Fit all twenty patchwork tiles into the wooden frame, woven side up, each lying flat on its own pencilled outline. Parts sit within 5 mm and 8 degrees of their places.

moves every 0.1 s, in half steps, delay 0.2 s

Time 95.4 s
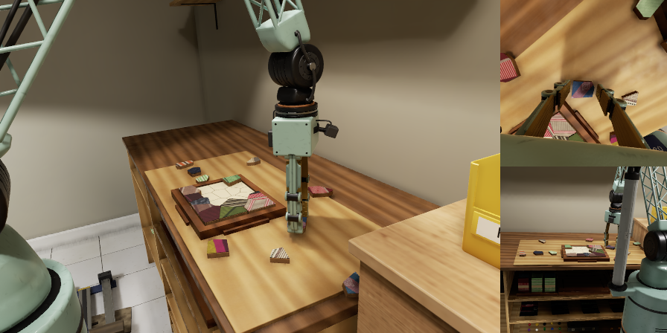C518 R522594436500600500469500405070e475405407

R500500500500500500460
R500500500500500500460
R500500500500500500460
R500500500500500500460
R500500500500500500490
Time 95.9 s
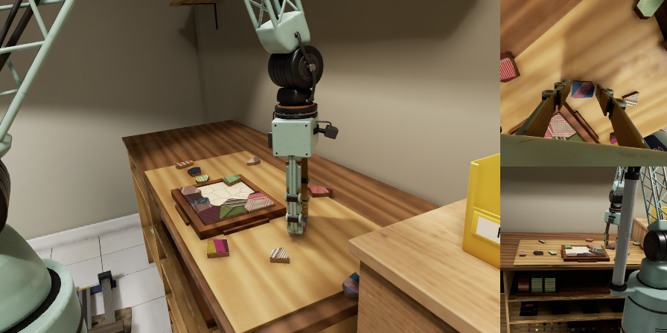C518 R522594436500600500469500405057e475405407

R500500500500500500490
R500498500500500500490
R500486500
R498470501500498500500
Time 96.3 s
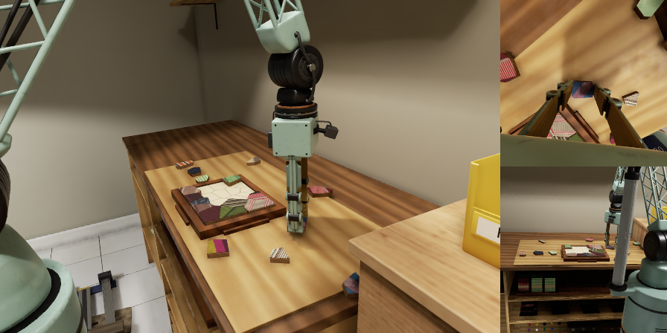C518 R522594436500600500469500405056e475405407

R490458507500494500500
R480458518500490500500
R461466536498482501500
R445476552498476501500
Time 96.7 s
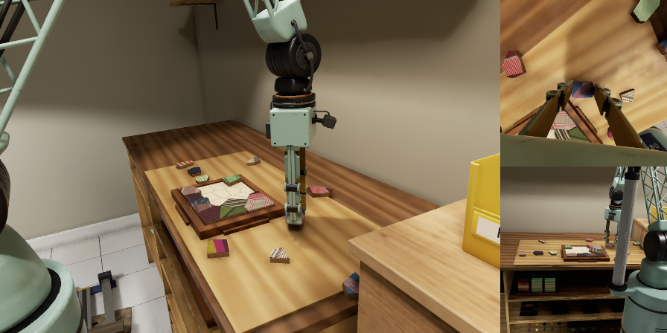C518 R521587437500600500472500404056e471401405

R428484569500472500500
R420488575501472502500
R415494579502472504500
R415500579503472505500
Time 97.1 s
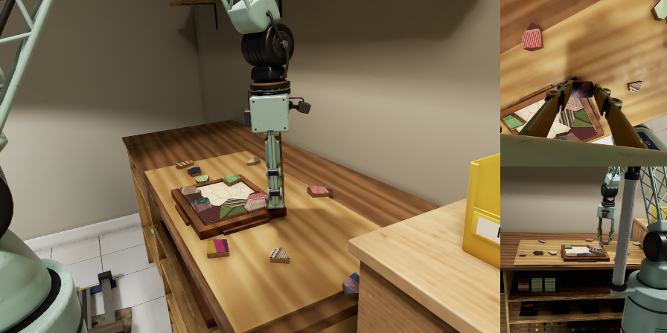C518 R506582451502600499492499400056e458397411

R415502579504472505500
R415500577504472505500
R415500577504472505500
R415500579503472505500
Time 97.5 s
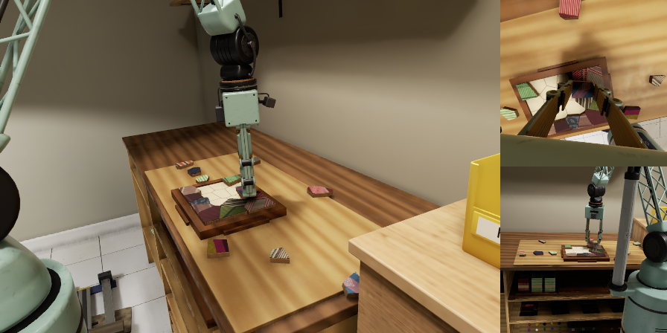C518 R489582467502600499512498401056e447397420

R415502579503472505500
R416502576503474505500
R427506567504476505500
R443510553504480505500
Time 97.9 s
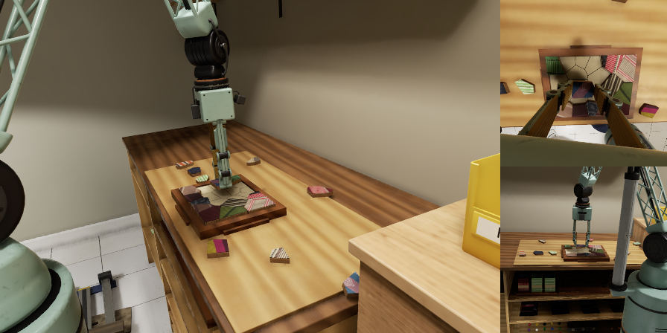C518 R473582481502600498530498405056e440397427

R462514537504486505500
R477514522503492503500
R490510511
hold
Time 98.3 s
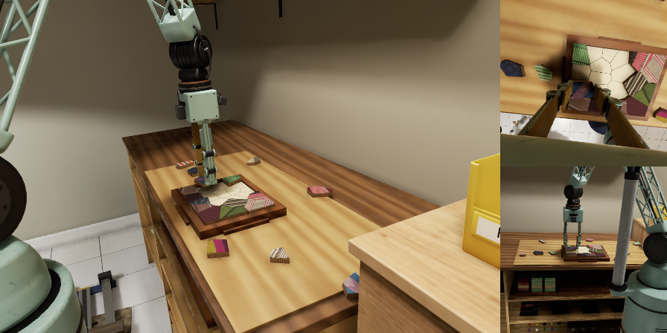C518 R462584492501600499542499409056e433400436

R502500499501500502500
hold
hold
R500510500
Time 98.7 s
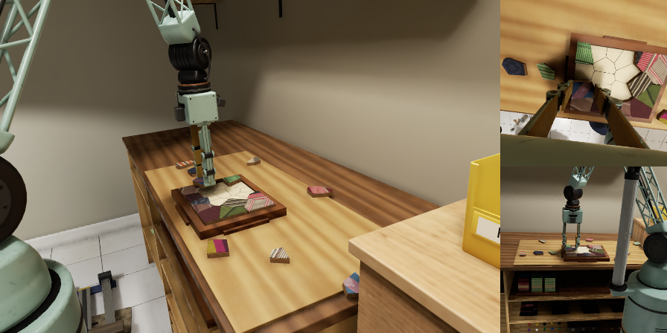C518 R461585492500600500543500410056e434400436

R500522500
R501524502
R499516503
R496508500
